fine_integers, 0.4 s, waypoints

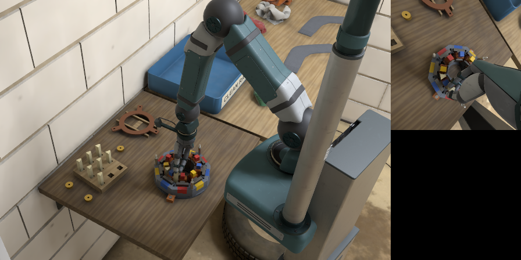R 396 101 101, -25 55 -80, 31 -74 -60, 7, tips 15 32 125, 25 53 126, 6 55 125. Base. Camera -300 812 1214, 48 -55 -68, -72 -70 5
39626,10054,10075,-24528,-4967,1826,691,1491,3224,12469,2468,5331,12647,641,5498,12489,0,0,0

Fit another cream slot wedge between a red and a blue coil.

39619,10056,9979,-24530,-4964,1810,1129,1489,3073,12419,2469,6083,12647,641,6251,12541,-8,0,6
